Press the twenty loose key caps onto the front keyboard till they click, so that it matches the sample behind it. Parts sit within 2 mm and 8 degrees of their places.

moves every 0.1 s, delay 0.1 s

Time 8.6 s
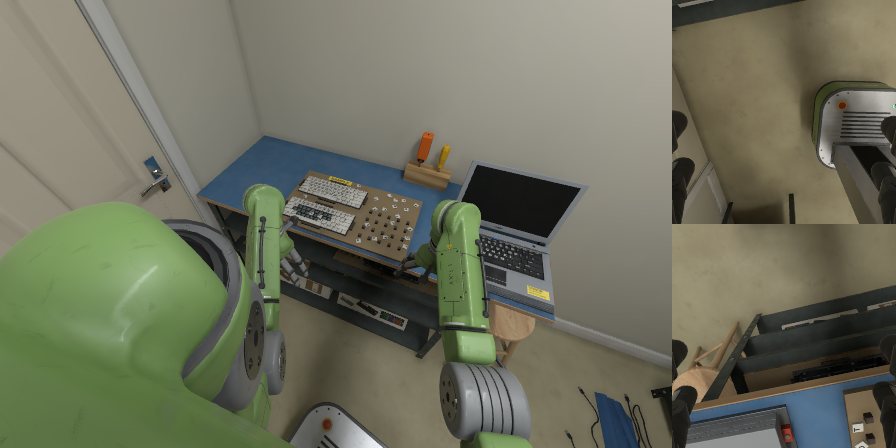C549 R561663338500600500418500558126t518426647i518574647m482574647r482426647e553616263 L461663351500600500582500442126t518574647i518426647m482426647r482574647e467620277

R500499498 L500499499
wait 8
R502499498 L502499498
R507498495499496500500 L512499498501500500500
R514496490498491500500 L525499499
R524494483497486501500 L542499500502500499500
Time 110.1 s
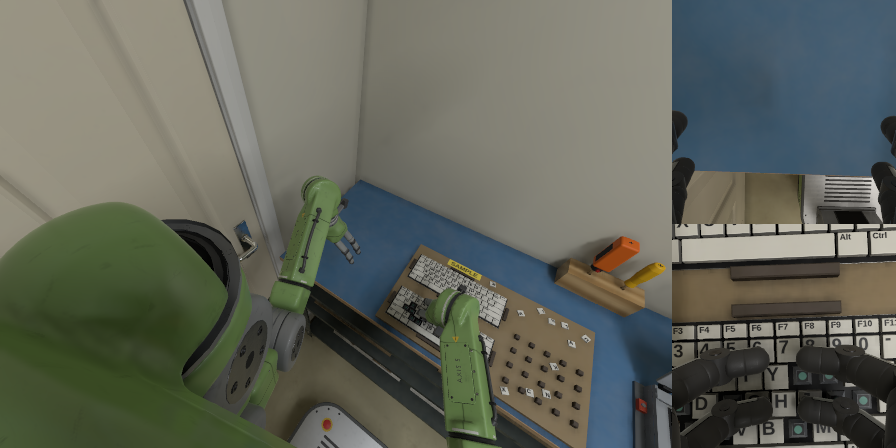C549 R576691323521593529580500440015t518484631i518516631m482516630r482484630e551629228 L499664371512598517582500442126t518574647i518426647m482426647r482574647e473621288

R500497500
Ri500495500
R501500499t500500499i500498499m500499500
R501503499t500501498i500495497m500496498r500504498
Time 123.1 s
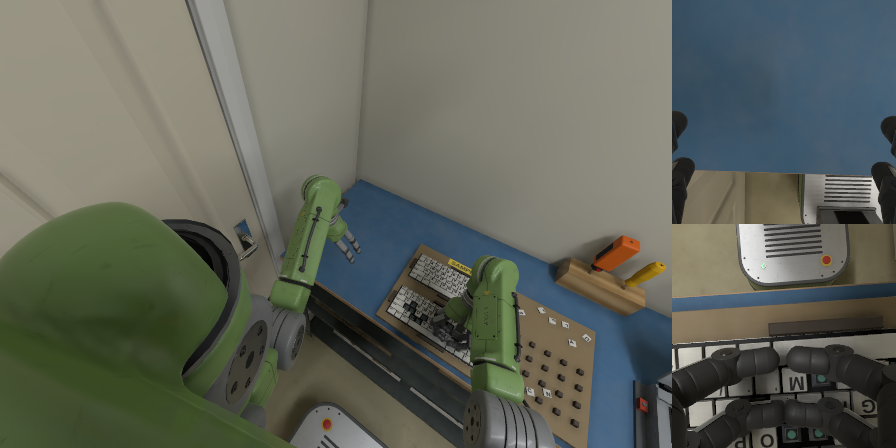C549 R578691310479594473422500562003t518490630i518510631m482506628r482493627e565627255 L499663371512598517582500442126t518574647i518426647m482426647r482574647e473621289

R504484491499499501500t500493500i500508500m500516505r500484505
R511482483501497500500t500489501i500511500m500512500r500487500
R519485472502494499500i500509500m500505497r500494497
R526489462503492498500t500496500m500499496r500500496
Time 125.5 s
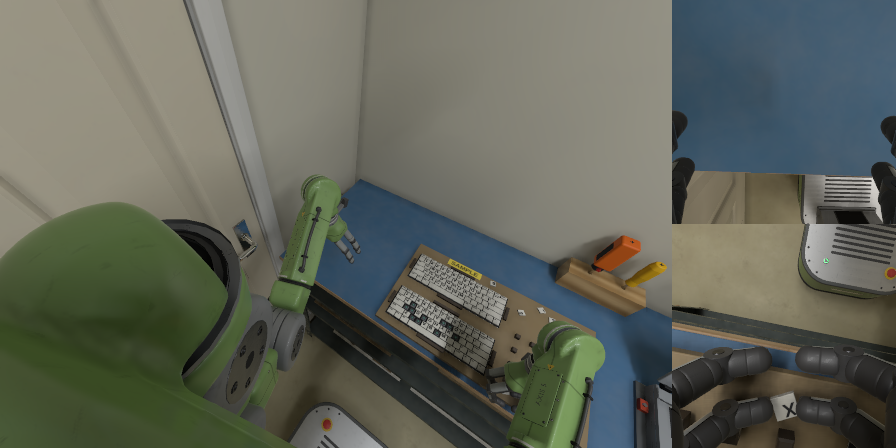C549 R604692274491597479408500539013t518486631i518515631m482515630r482485631e561631227 L498663371512598517582500442126t518574647i518426647m482426647r482574647e472621288

Rt500503500m500500499r500501500e502484502
Rt500499499i500499499m500498498r500503498e502484502
Rt500501498i500496497m500494496r500506496e502485502
Rt500503497i500493495m500490495r500510495
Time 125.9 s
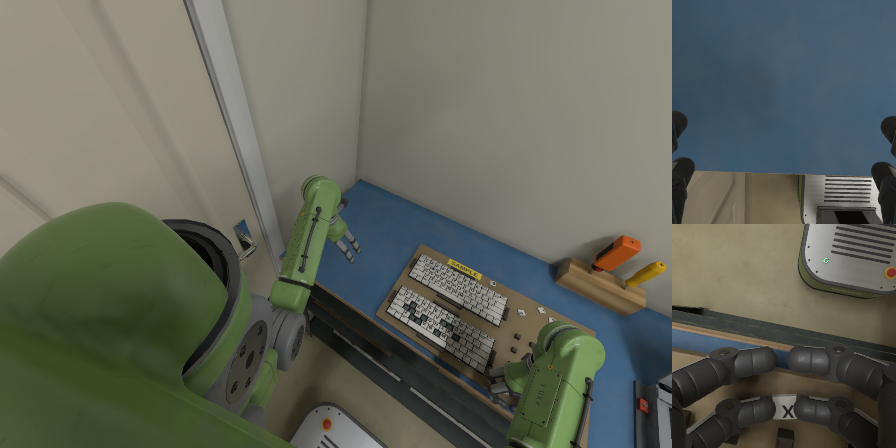C549 R604692274491597479408500539005t518489631i518510631m482514631r482486631e561631227 L498663371512598517582500442126t518574647i518426647m482426647r482574647e472621288

R500499499t500505497i500492495m500488494r500512494
R500497499i500495497
R500495499
R500493499t500498501i500503502m500494497r500506497
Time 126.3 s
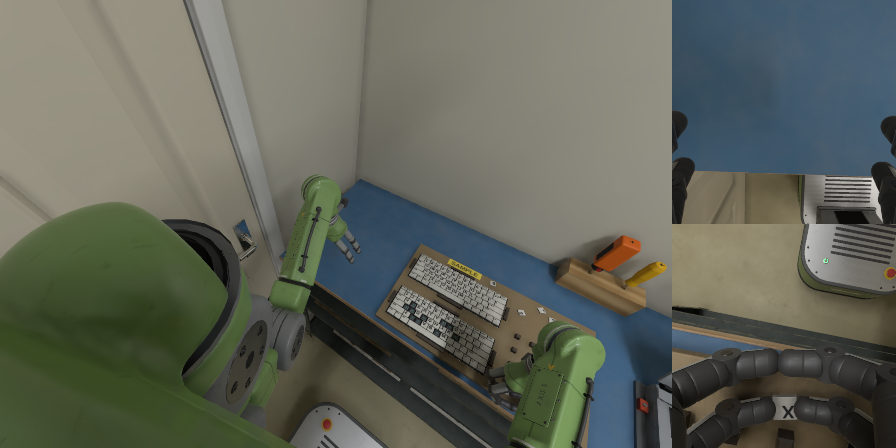C549 R604692274491597479408500539000t518491628i518504626m482514631r482486631e561630227 L498663371512598517582500442126t518574647i518426647m482426647r482574647e472621288

R499491500t500496502i500505503m500496498r500504498
R499491500
R500494499t500501500i500499500m500492496r500508496
Rt500504498i500494497m500488494r500511494
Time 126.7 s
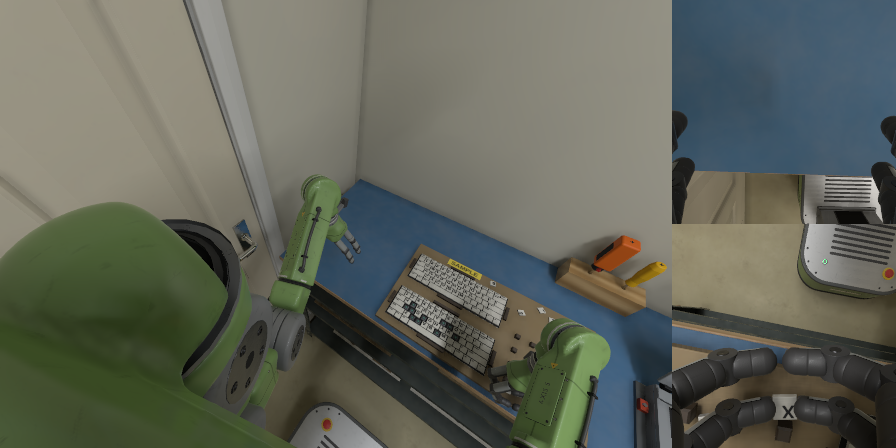C549 R604689274491597479408500539004t518488629i518508629m482514631r482486631e561628227 L498663371512598517582500442126t518574647i518426647m482426647r482574647e472621288

Ri500493496
Ri500496497
hold
R497497502500501500500t500498501i500504502m500495497r500505497
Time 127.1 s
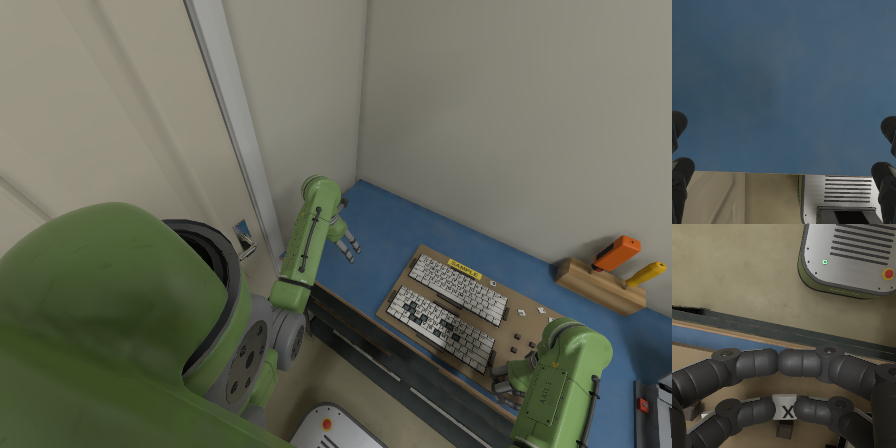C549 R604688274491597479408500539000t518491628i518504627m482514631r482486631e561628227 L498663371512598517582500442126t518574647i518426647m482426647r482574647e472621288

R489491509500502500500t500497502i500505503m500496498r500504498
R478487519500502500500
R465487530500504500500t500501499i500498499m500492495r500509495e496485512 Le500501501
R456490539500505500500t500504497i500494496m500488493r500512493
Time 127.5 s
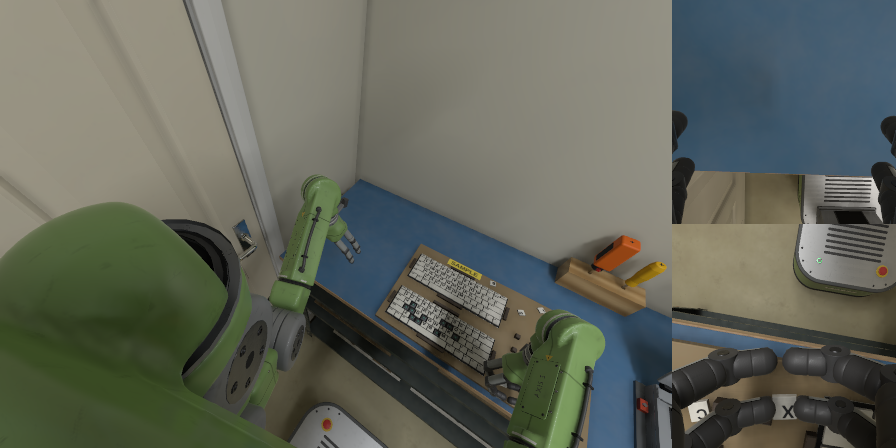C549 R599685279491597479409500541003t518488630i518508629m482514631r482486631e560627229 L498663371512598517582500442126t518574647i518426647m482426647r482574647e472621288

R453494542500505500500
R452498542500505501500 Le500497499
R452499543501506501500t500499501i500501501m500492496r500508496
R453502542501506501500t500497502i500505503m500496498r500504498
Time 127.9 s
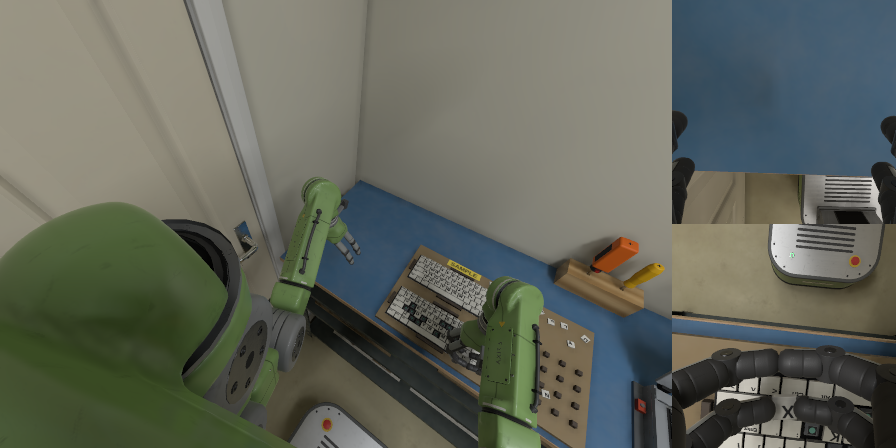C549 R582684294490597479412501547000t518491627i518504626m482514631r482486631e558626237 L499665371512598517582500442126t518574647i518426647m482426647r482574647e473622288

R453506542501506501500t500497502
R456509540502505501500t500499501i500501501m500494497r500507497
R465512531502504501500t500503498i500495497m500490494r500510494
R477512520502503500500t500504497i500493496m500488493r500512493
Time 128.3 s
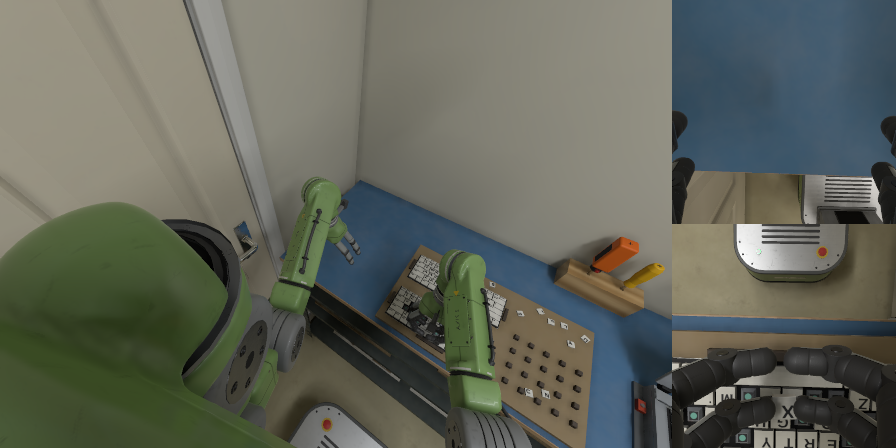C549 R559687314488597480416501555003t518488629i518508629m482514631r482486631e555627251 L498665371512598517582500442126t518574647i518426647m482426647r482574647e472622288

R490507508t500503498i500495497m500488494
R498502501i500498499m500489494r500511494
R501500498t500497502i500505503m500496498r500505498
Rr500504498
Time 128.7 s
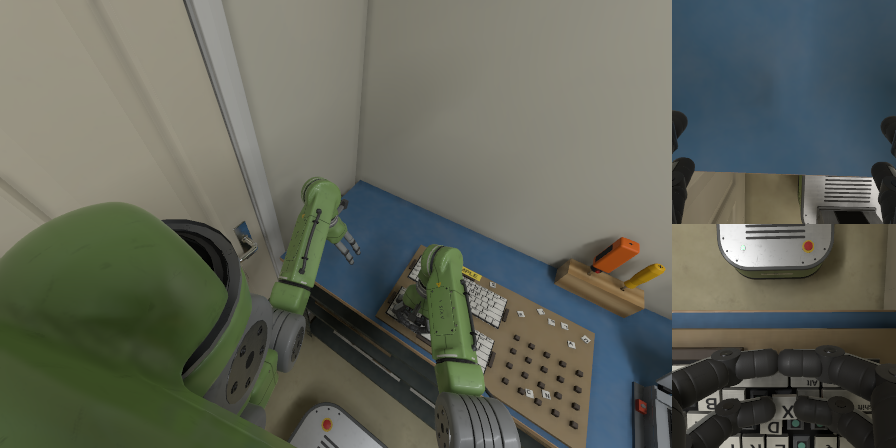C549 R553690320488597481418501557000t518491627i518504626m482514631r482486631e553628254 L499665371512598517582500442126t518574647i518426647m482426647r482574647e473622287

Ri500503502m500495498r500505498
Rt500502499i500497498m500491495r500509495
R500501499t500504498i500494496m500488494r500512494
R501504499t500504498
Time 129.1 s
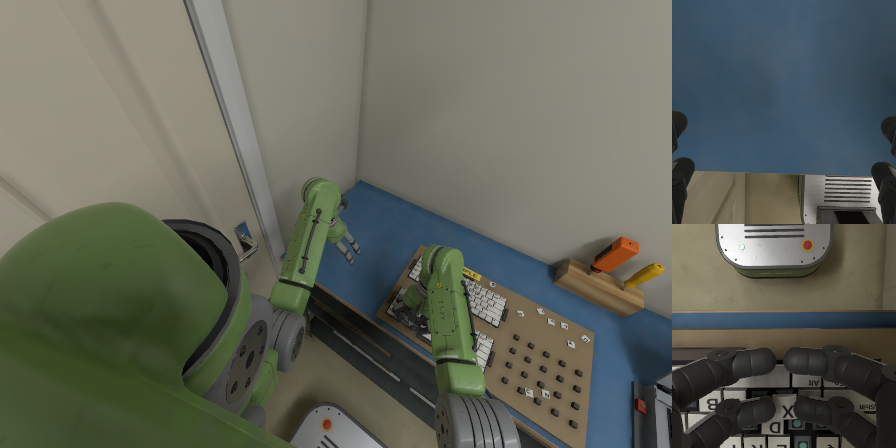C549 R553690320487597482418500557003t518489629i518507629m482514631r482486631e553628254 L498665371512598517582500442126t518574647i518426647m482426647r482574647e472622288

R501505499t500501499i500498498m500490494r500510494
R501504498t500497501i500505502m500495497r500505497
R500502498t500494503i500510504m500501499r500499499
R500501499t500493503i500511504m500503499r500497499
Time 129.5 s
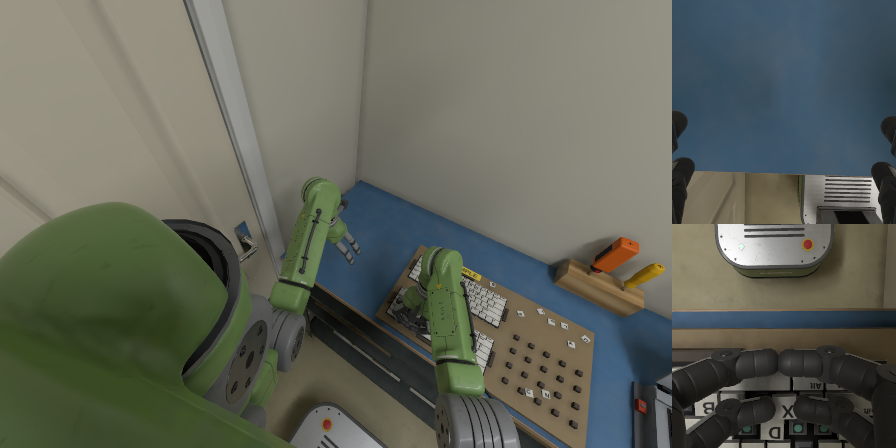C549 R554692320487597482418500557000t518490628i518505627m482514631r482486631e553628254 L498665371512598517582500442126t518574647i518426647m482426647r482574647e472622287

R500500499
Rm500503500
R500498499
R500496499t500503499i500500501
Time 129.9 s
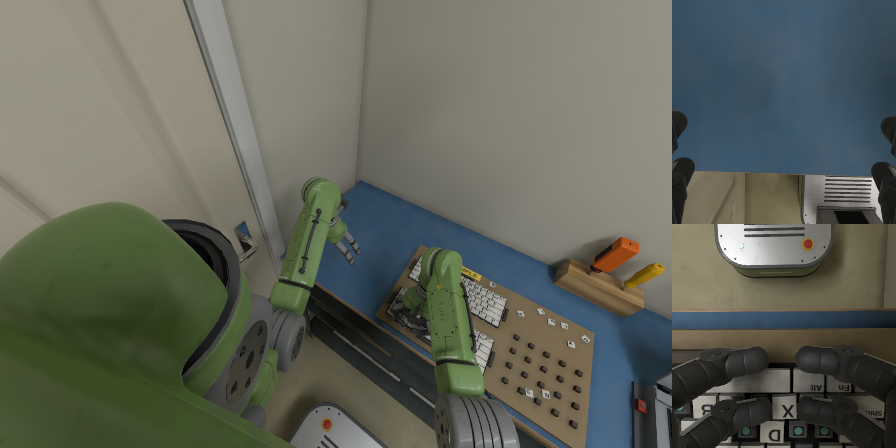C549 R554693320487597482418500557015t518484631i518515630m482516630r482484630e553629254 L498665371512598517582500442126t518574647i518426647m482426647r482574647e472622287

R500495499t500507499i500495500m500496500r500505500
Rt500506500
Rm500496500
R500501498t500499500i500499500r500501500
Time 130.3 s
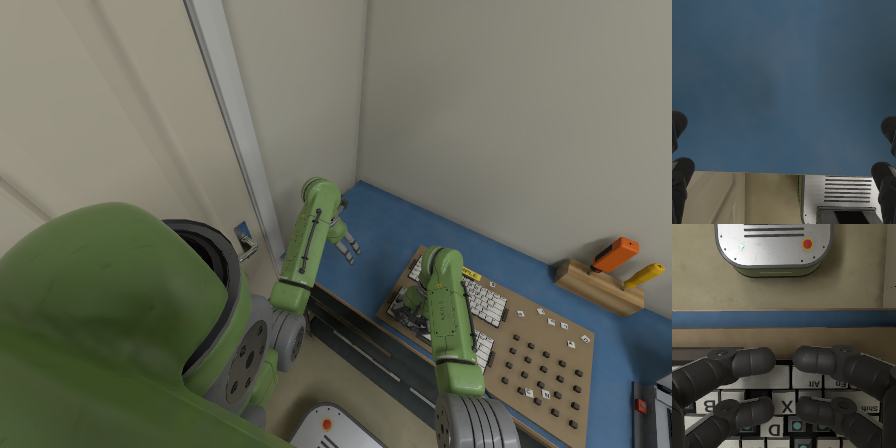C549 R554691320487598482418500557007t518489630i518512631m482514630r482487630e553628254 L498665371512598517582500442126t518574647i518426647m482426647r482574647e472622287

R500503498t500500499i500497499m500497499r500503499
R500505498t500501500i500499500m500498500r500502500
R500507499t500501500i500497499m500498499r500503499
R500509498t500503498i500494497m500495498r500506498
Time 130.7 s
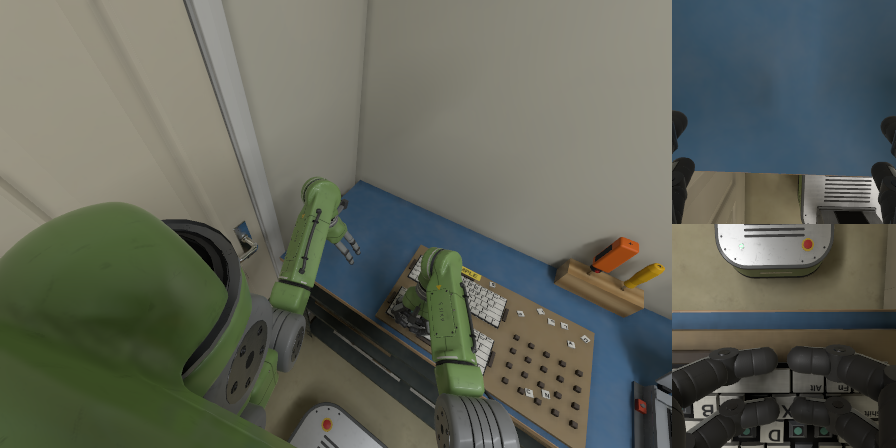C549 R553693320487597482418500557004t518489630i518510630m482511629r482490630e553629254 L498665371512598517582500442126t518574647i518426647m482426647r482574647e472622287

R500509497t500506496i500490494m500491496r500509496
R500508497499500501500t500505497i500492496m500493498
Rt500498502i500505502m500503504r500496504
Ri500505503m500504505r500495506
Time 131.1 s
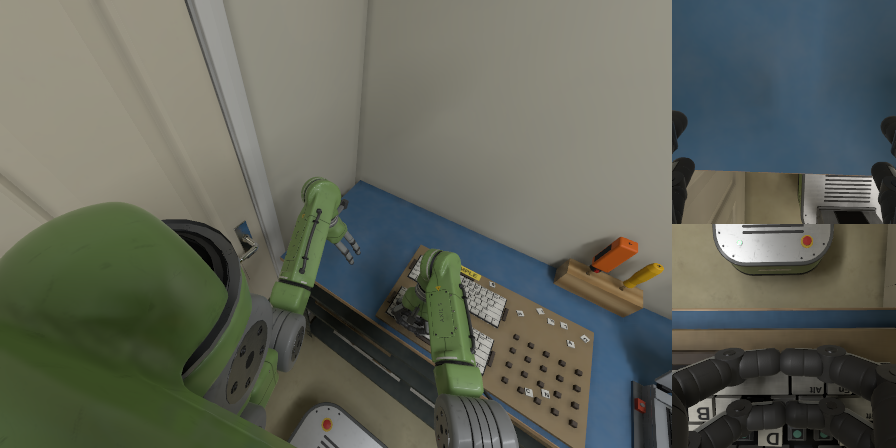C549 R554694321488598483418500557000t518493628i518505627m482507626r482494626e553629255 L499665371512598517582500442126t518574647i518426647m482426647r482574647e473622288

Rm500505507r500494507
Rr500493507
Rm500506508r500492508
R501501496m500508507
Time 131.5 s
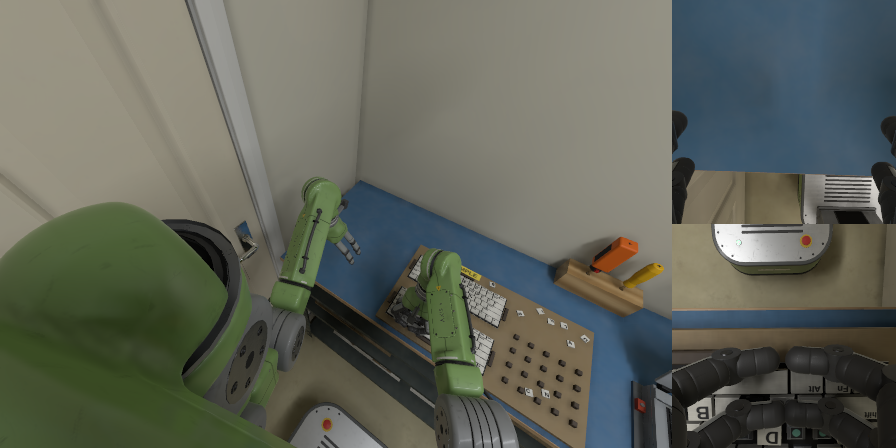C549 R554694321488598483418499557003t518490630i518509630m482506627r482494627e553629255 L499665371512598517582500442126t518574647i518426647m482426647r482574647e473622288

R501492496i500501500m500509507r500491508
R506486493498504501500t500494500i500507500m500515505r500485505
R514483489499509500500t500489501i500511500m500516501r500483501
R526484482499517500500m500508497r500493497
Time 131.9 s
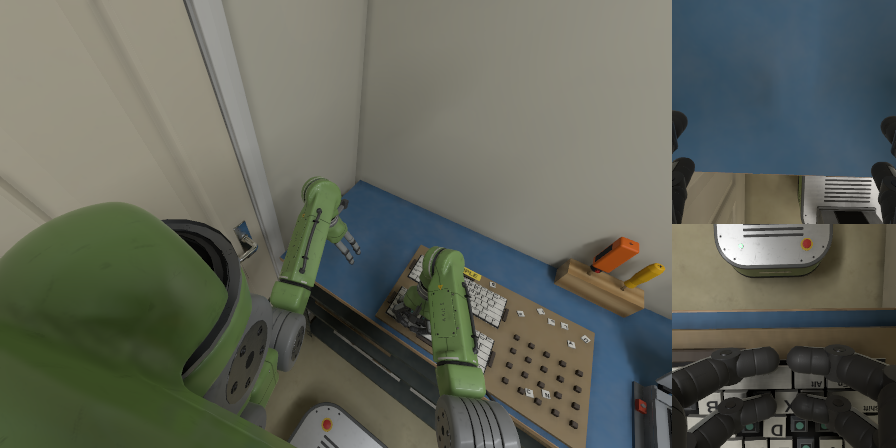C549 R554691320487598482418500558004t518490630i518510630m482513634r482487634e553629253 L499665371512598517582500442126t518574647i518426647m482426647r482574647e473622288

R538487475500525501500t500495500m500501496r500499496
R546491471500529501500r500503497
R548494471499530500500
R549496472499530500500
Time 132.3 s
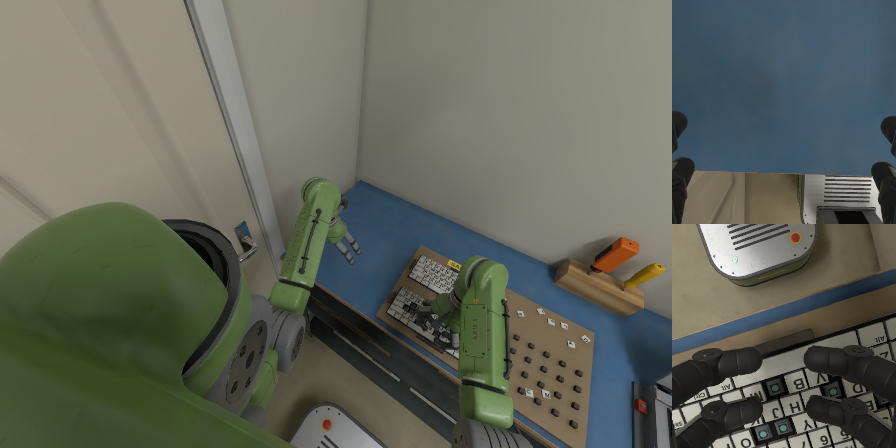C549 R569685310481597488443499582024t518480631i518520630m482522631r482478631e559631244 L499664371512598517582500442126t518574647i518426647m482426647r482574647e473622288

R549498473499530500500r500501500
R549499473499530500500
R550500472499531499500
R550501471499530499500
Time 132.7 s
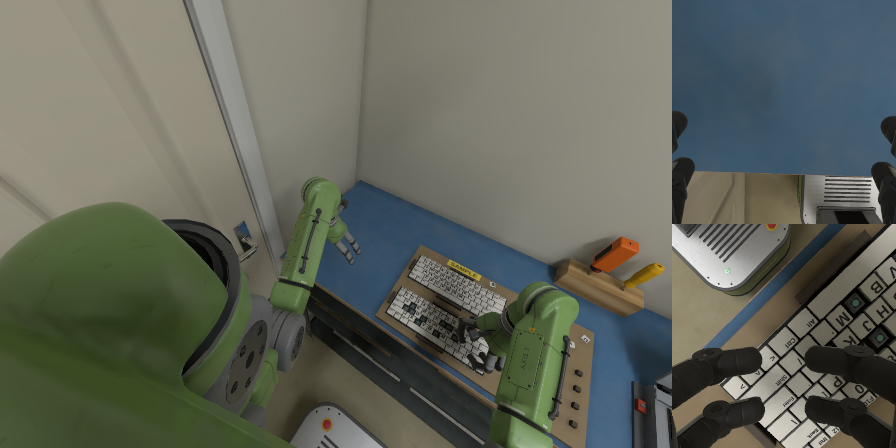C549 R590683299477597497485499599024t518480631i518520630m482521631r482479631e564633236 L498665371512598517582500442126t518574647i518426647m482426647r482574647e472622288

R550502472500530499500
R551504473500530499500
R552507473499530499500
R544509476499526499500
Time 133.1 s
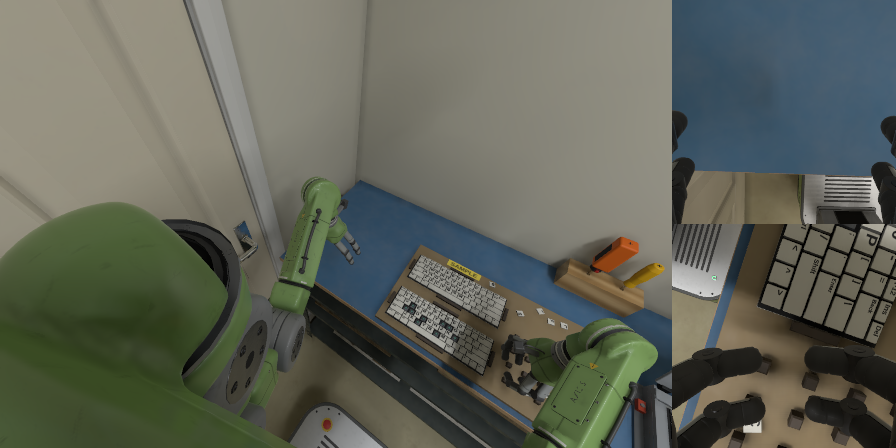C549 R613685288478597508531500595024t518480631i518520630m482521631r482479631e570635232 L498664371512598517582500442126t518574647i518426647m482426647r482574647e472622288

R532512482500519499500
R518510489500511499500
R507504495
hold
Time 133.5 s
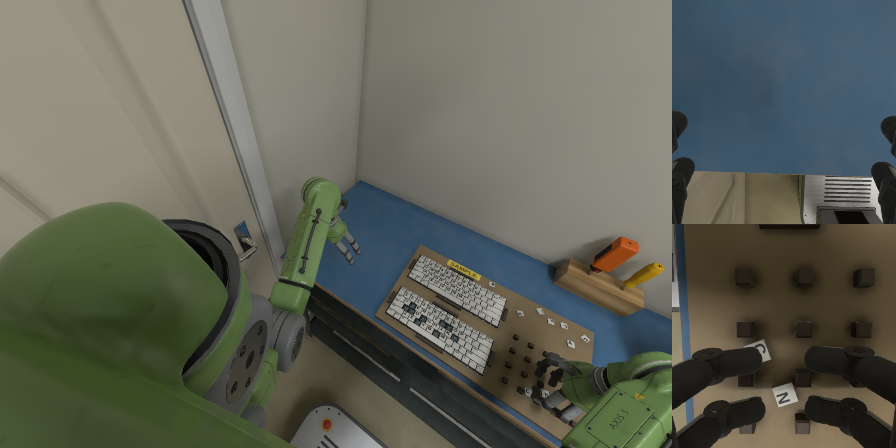C549 R627689280481597513557500582024t518480631i518520630m482521631r482479631e575637229 L498664371512598517582500442126t518574647i518426647m482426647r482574647e472622288

hold
hold
R499499500500500500500
R499501500
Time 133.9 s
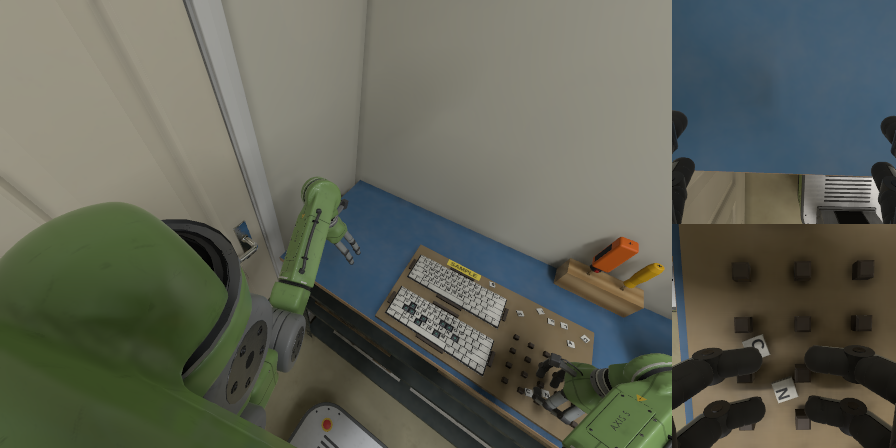C549 R628689280482597513558500582024t518480631i518520630m482521631r482479631e576637229 L498664371512598517582500442126t518574647i518426647m482426647r482574647e472622288

R499506500500501500500
R499510500
R499509499
R499506499t500503500i500497500m500497500r500503500
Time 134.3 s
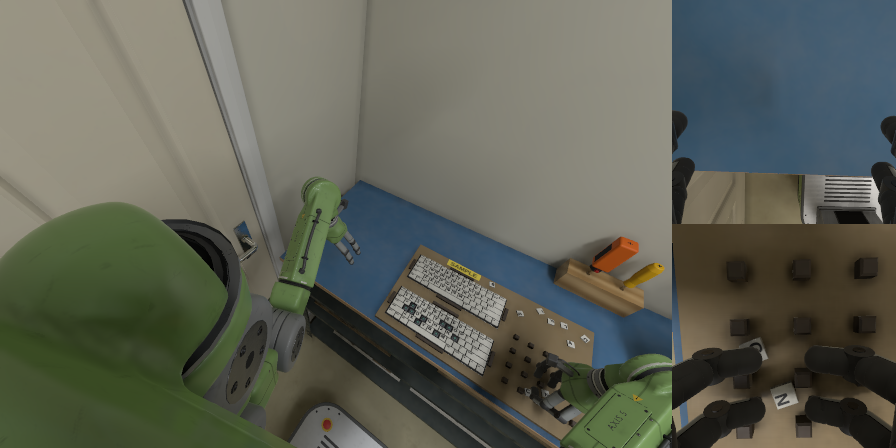C549 R628692280481597513559500581024t518480631i518520630m482521631r482479631e575637229 L498664371512598517582500442126t518574647i518426647m482426647r482574647e472622288

R500504499t500505500i500495500m500495500r500505500
Rm500495500r500505500
Rt500503500i500495500m500495500r500505500
Rt500502500i500495500m500495500r500505500
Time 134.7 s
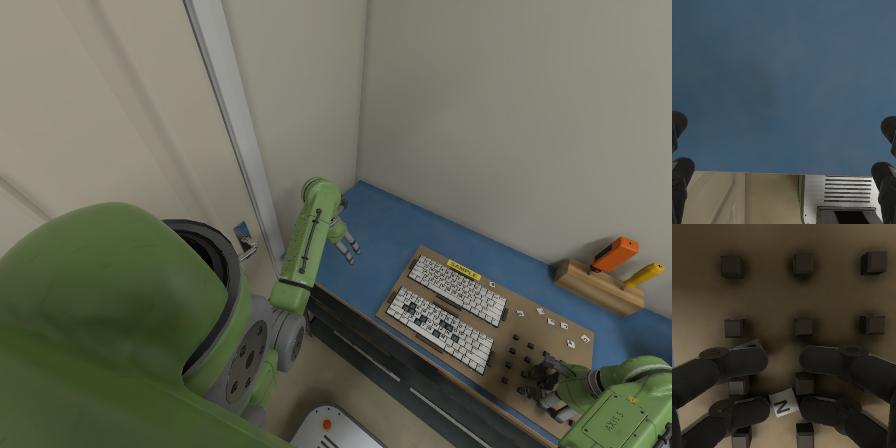C549 R628694280481597513559500581016t518484631i518517630m482517631r482483631e575638229 L498664371512598517582500442126t518574647i518426647m482426647r482574647e472622288

Rt500503500i500495500m500495500r500505500
R499500499t500503500i500495500m500498500r500502500
Rt500504500i500497500m500500499r500500499
Rt500499500i500499500m500498499r500502499
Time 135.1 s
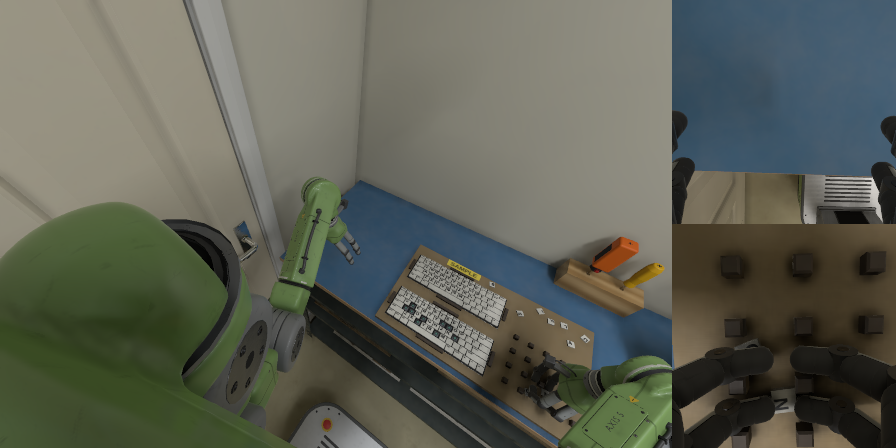C549 R628694280482597513559500581009t518487631i518512630m482514631r482486632e575638229 L498664371512598517582500442126t518574647i518426647m482426647r482574647e472622288

Rt500500498i500497498m500494497r500506497
Rt500502497i500494496m500491496r500509496
R499498499t500505496i500492495m500488494r500512494
R499497500t500504498
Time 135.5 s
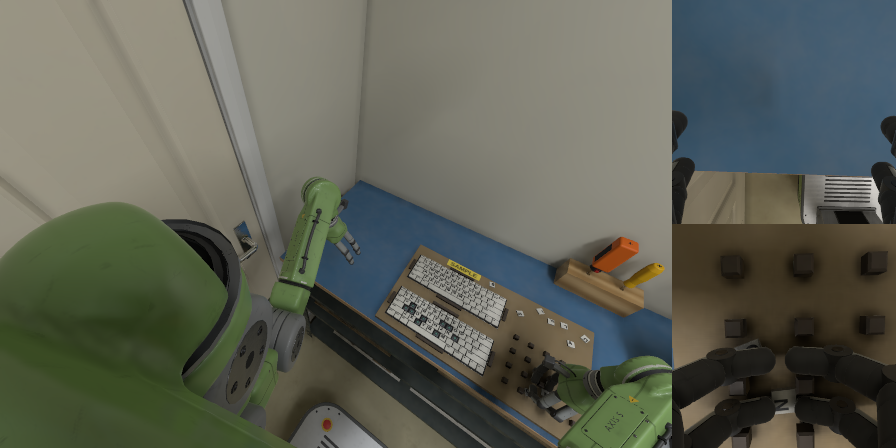C549 R628694280482597513559500581005t518488630i518509630m482514631r482486631e575638229 L498664371512598517582500442126t518574647i518426647m482426647r482574647e472622288

R500495500
R500493500t500500501i500501501m500492496r500509496
R500490499t500497502i500505503m500496498r500505498
R500490499
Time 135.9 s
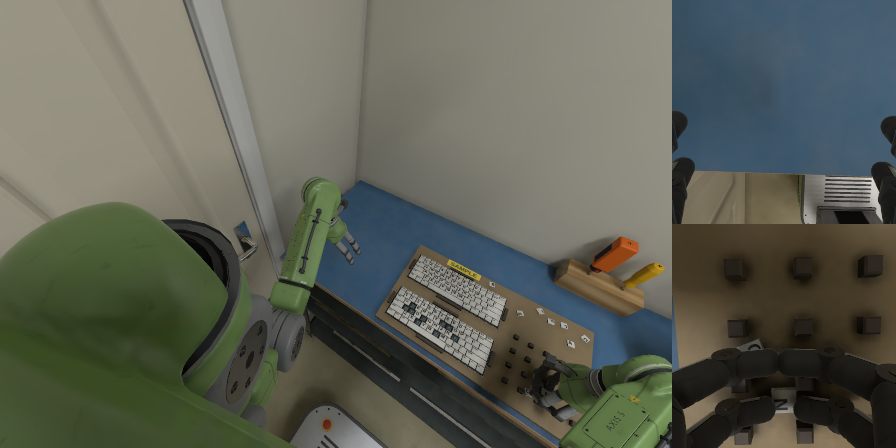C549 R628692280482597513559500581000t518491628i518504627m482513631r482486631e575637229 L498664371512598517582500442126t518574647i518426647m482426647r482574647e472622288

Rt500499500i500501500m500494497r500507496
R499498499t500503498i500496497m500490495r500510494
Rt500504498i500493496m500489494r500512493
Ri500495497
